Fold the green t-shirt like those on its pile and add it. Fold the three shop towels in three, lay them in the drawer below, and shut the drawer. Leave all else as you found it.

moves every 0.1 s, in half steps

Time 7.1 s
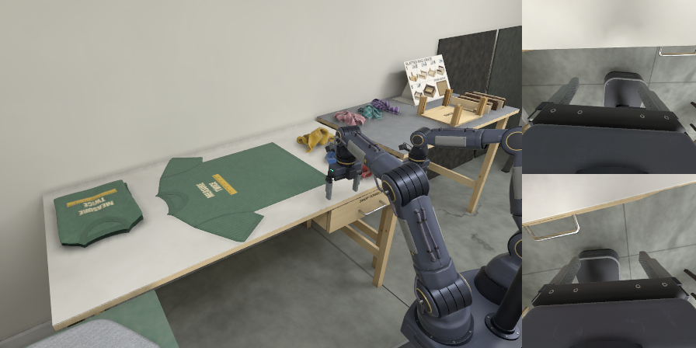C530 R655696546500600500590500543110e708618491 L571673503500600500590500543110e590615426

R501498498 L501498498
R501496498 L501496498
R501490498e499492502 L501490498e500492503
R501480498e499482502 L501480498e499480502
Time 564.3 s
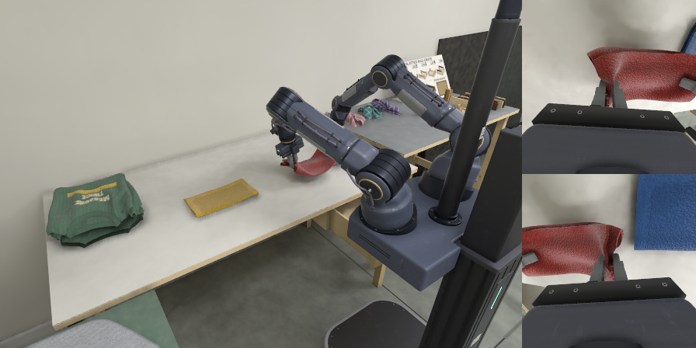C530 R573675587479597487582525552014e609571536 L533675561521597513582475552011e518581483

hold
hold
B500500500
hold
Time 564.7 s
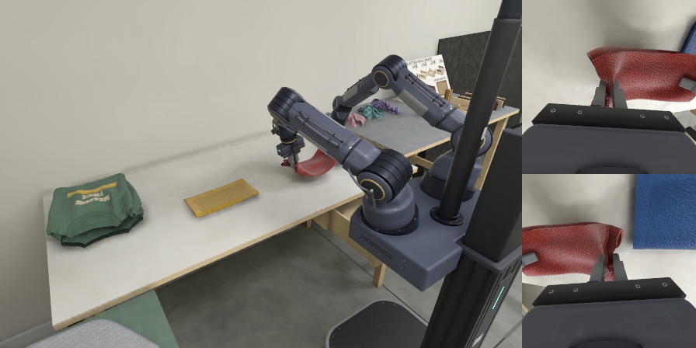C530 R573675587479597487582525552014e609571536 L533675561522597513582475552011e518581483

B499499500
hold
B499499500
B499499500
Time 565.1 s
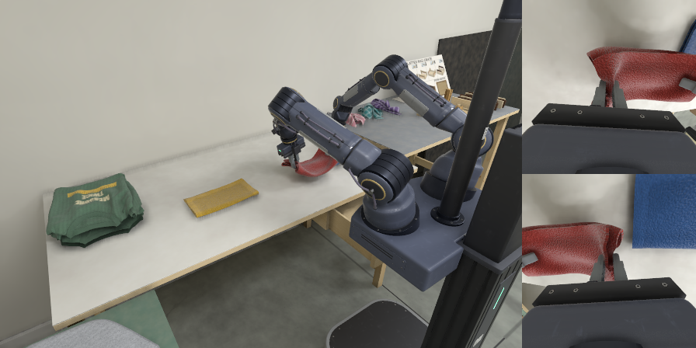C530 R574675586479597487582525552014e610571535 L534674561521597513582475552011e519581483

B498498500
hold
B498498500
B498497500
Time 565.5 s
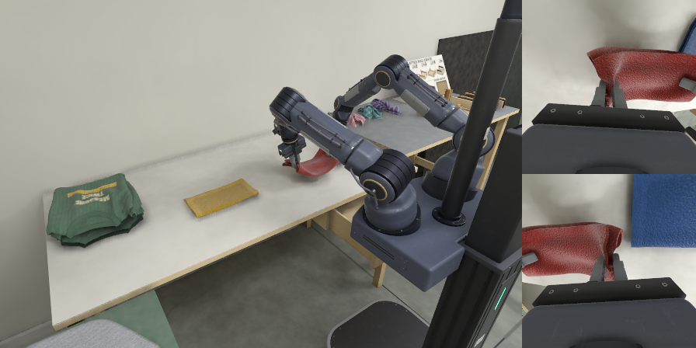C530 R575675586479597487582525552014e611571535 L535675560521597513582475552011e520581483

B497497500
B497498500
L501498498 B497498500
B497497500
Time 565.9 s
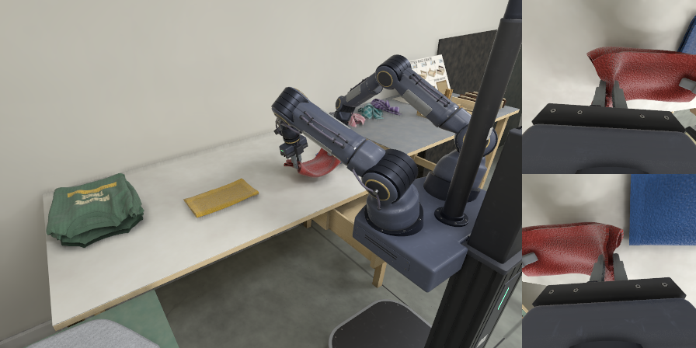C530 R577675586479597487582525552014e613571535 L537674560521597513582475552011e521581482

B497497500
B497496500
B497496500
B496496500
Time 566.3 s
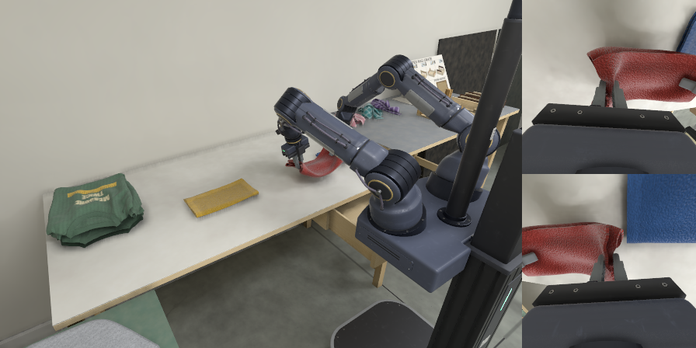C530 R579675585479597487582525552014e615571535 L539675560521597513582475552011e523581482

B496497500
B496497500
B497496500
B497496500
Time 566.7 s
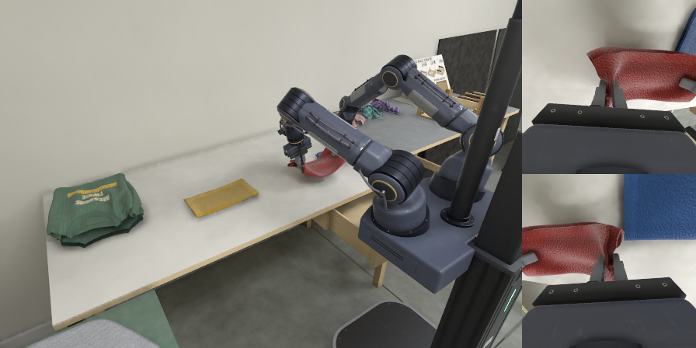C530 R581675585479597487582525552014e617571534 L541675559521597513582475552011e526581481

B496496500
B496496500
B496496500
B496496500
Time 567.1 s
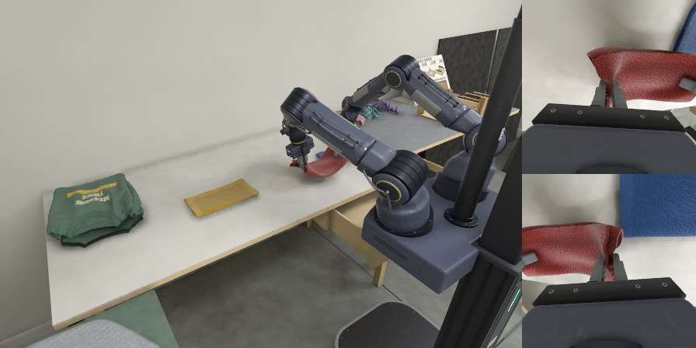C530 R583675584479597487582525552014e619571533 L543674559521597513582475552011e528581481

B496497500
B496497500
B496496500
B497496500
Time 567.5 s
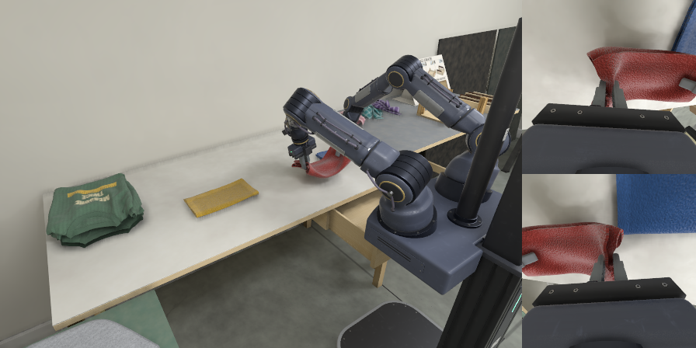C530 R585675584479597487582525552014e621571533 L545675558522597513582475552011e530581480

B497496500
B497497500
B497497500
B497497500
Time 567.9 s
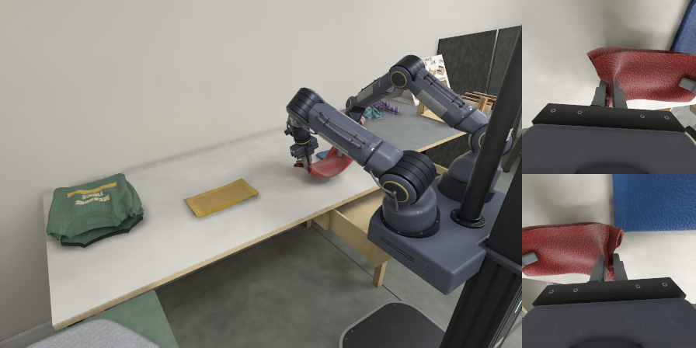C530 R587675583479597487582525552014e623571533 L547675558521597513582475552011e532581480

B497497500
B497497500
B497498500
B498498500
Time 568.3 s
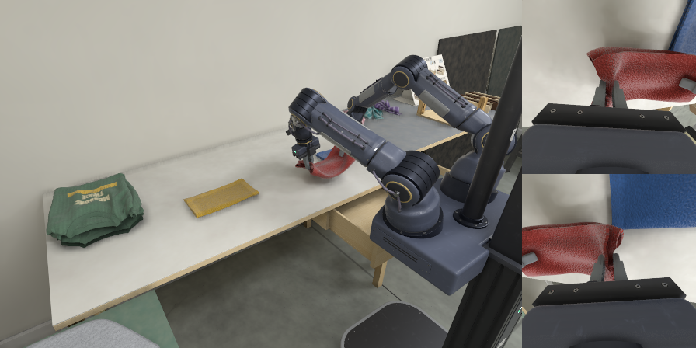C530 R589675583479597487582525552014e625571532 L549675557521597513582475552011e534581480

B498498500
hold
B498498500
hold
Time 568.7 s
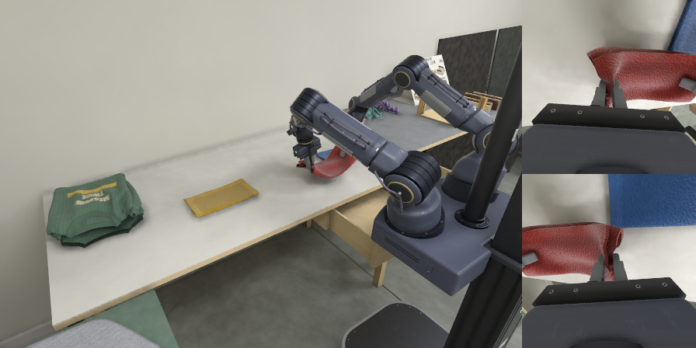C530 R590675583479597487582525552014e626571532 L550675557522597513582475552011e535581479

hold
B499499500
hold
hold
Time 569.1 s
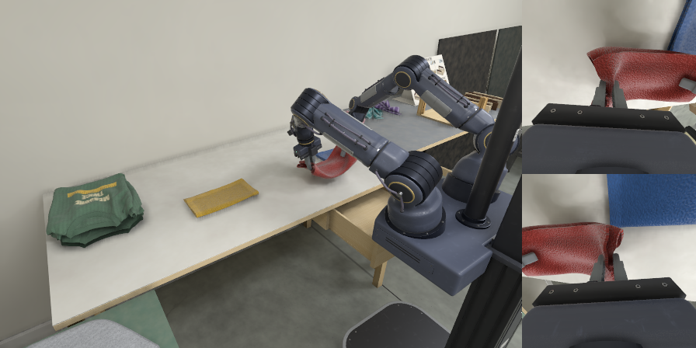C530 R591675583479597487582525552014e627571532 L551675557521597513582475552011e536581479

B498498499
B490490499
B479479500
L508494496500500503500 B469469501
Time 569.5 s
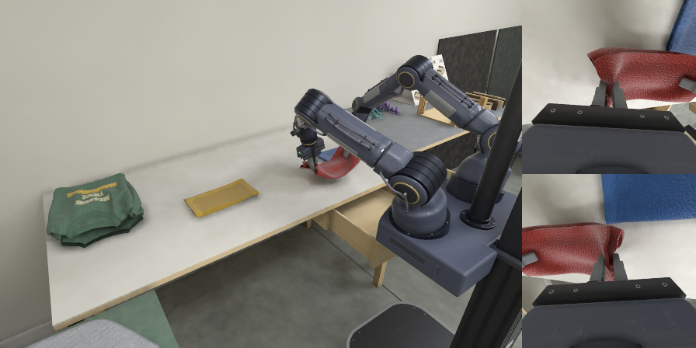C530 R596675581479597486582525552014e633570530 L556675556522597513582474552011e541581478

B463463500
B463463499
B466466500
L497502500 B473473500
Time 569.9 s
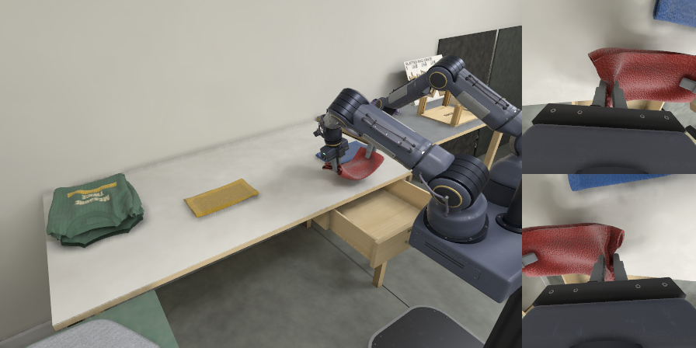C530 R617674577478597487582525552014e654571525 L577674551521597513582475552011e563581473

B482482500
hold
hold
hold
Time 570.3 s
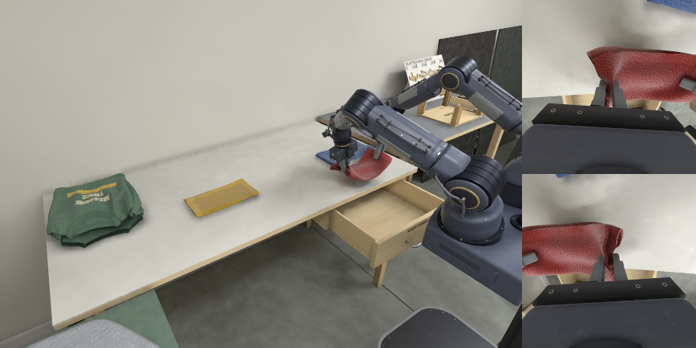C530 R625675575479597486582525552014e661571524 L585675549521597513582475552011e570581472

hold
hold
hold
hold
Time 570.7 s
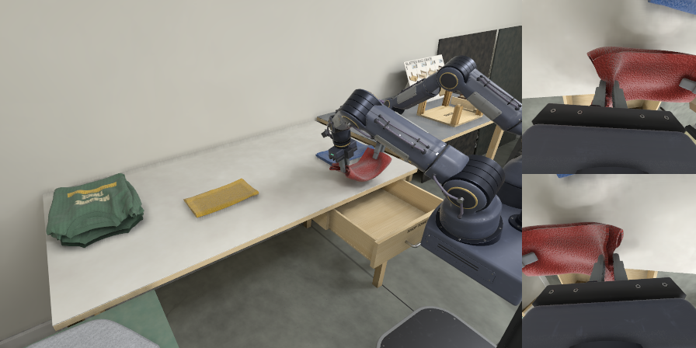C530 R625675575479597487582525552014e661571524 L585674549521597513582475552011e570581472

hold
R512498484 L511498483
R522498469501500498500 L522498469499500502500
R528496458 L528498458
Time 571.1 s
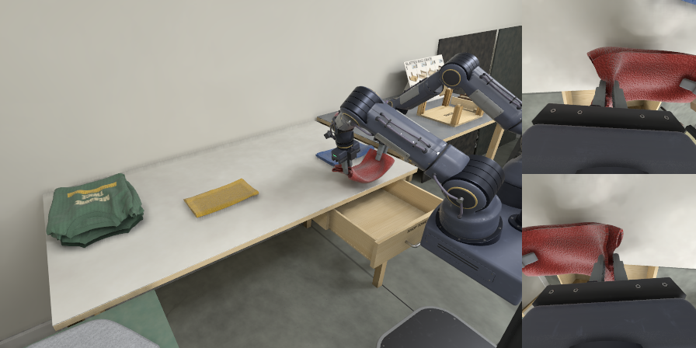C530 R628675571479597487582525552014e661568522 L588675545520597513582476552011e570578470

R530498458502500497500 L529498457498500503500
R532500456 L530498455
R531502453501498496500 L533500455498500503500
R533500452501498496500 L533502452498500503500
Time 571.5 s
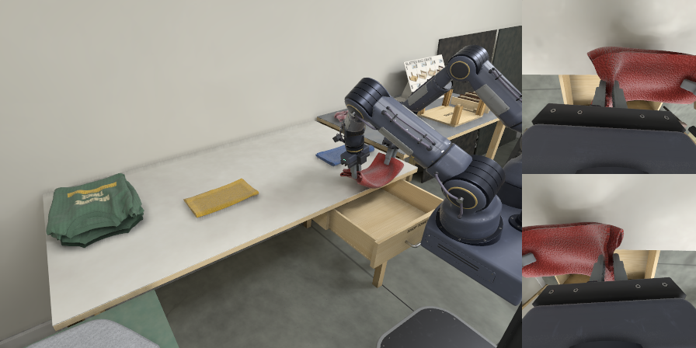C530 R634675561481598488582522552014e664561518 L594675535519598512582478553011e571572466

R535500449501500496500e504476472 L534502450498500503500
R534502450502500497500e502478474 L534500450499500504500
R533504452502500497500e504480478 L533502452498500503500
R531504453501500496500 L531504453496500505500
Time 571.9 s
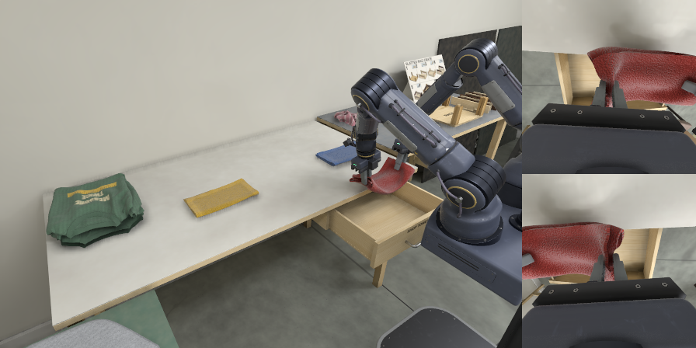C530 R642676550484598490583519552014e665556512 L601676525516598510583481553011e574565464

R528506454502500494500 L530508455496500505500
R529518457504500495500 L529516457496502505500e512490504
R528530458504500495500 L526530457496502505500
R524548463503500492500 L524548463497500508500
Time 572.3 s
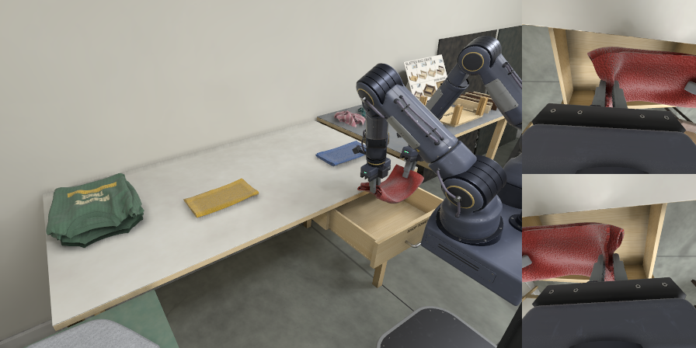C530 R647681541487599492584515553014e666554509 L607681516513599508583485553011e577563465

R520562468503500492500 L520564468497500508500
R513566480504498495500 L513568480495500506500
R507564491502500497500 L507564491496500505500
R502560497502500497500e478548528 L504558495498500506500
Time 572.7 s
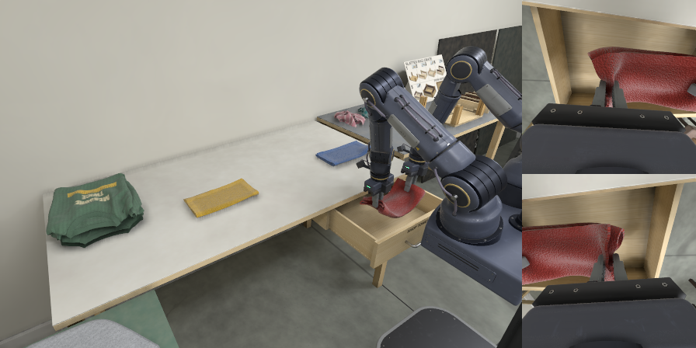C530 R650696538492599494584510553014e661562515 L610696512509599505584490554011e583568476

R502558497502500497500e478550528 L502558497
R502554497502500497500e483546528 L501554498498500503500
R502556497e487548530 L500556497498500503500
R501554498501500498500 L501554498
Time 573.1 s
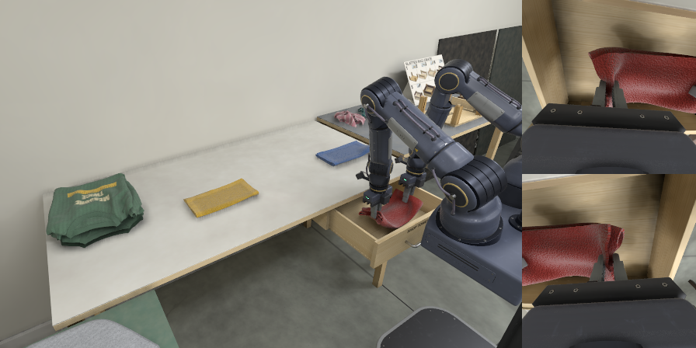C530 R650708537494600495584508553014e657572521 L610708512507600504584492554011e587576485

R501550498502500497500 L501550498499500504500
R501544498 L502546497
R501542498 L501542498
R502538501503500500500 L501538498499500502500
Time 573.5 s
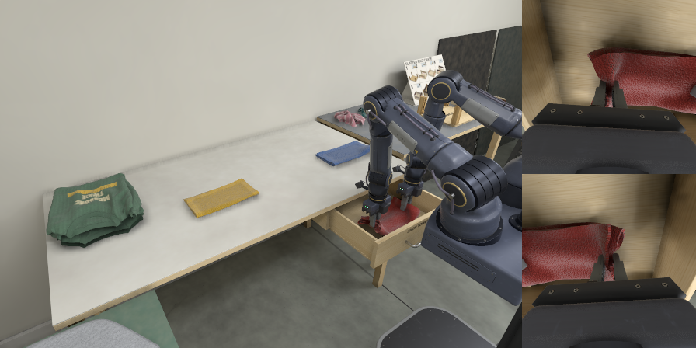C530 R650719537495600496584506553014e655582526 L610719512505600503584494554011e592584492

R501532498 L501532498
R501518498501500498500 L501518498500500503500
R501506498
hold
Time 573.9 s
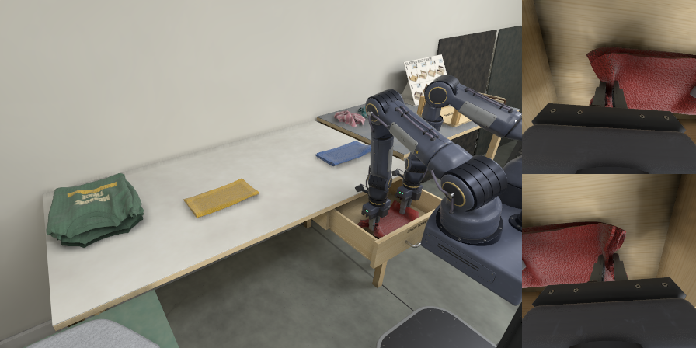C530 R650722538496600497584505553014e654586528 L610722512504600503584495554011e595588495

hold
R501498498500500500510 L500500497500500500510
R501498498500500500506 L500500497500500500507
hold
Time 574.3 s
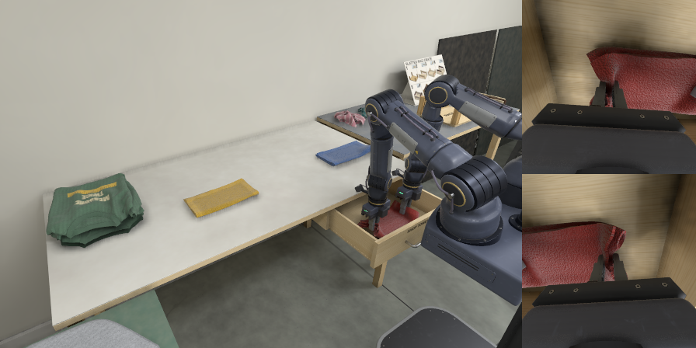C530 R650722537496600497584505553014e655586528 L610722512505600503584495554014e594588495

hold
hold
L501498498500500500497
hold
